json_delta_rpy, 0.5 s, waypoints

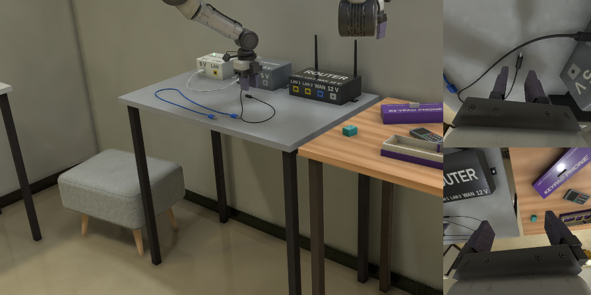R 275 -115 268, 0 0 -100, 0 -100 0, 94. L 181 312 51, 0 0 -100, 99 -15 0, 33. Base. Camera -1382 -1096 741, 64 65 -40, 68 -73 -8

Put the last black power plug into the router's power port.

{"right": {"position": {"x": 0.0, "y": -0.1, "z": 0.0}}, "left": {"position": {"x": 1.8, "y": -0.4, "z": -35.5}, "rotation": {"roll": -0.2, "pitch": -0.7, "yaw": -0.5}, "grip": 0.00}}
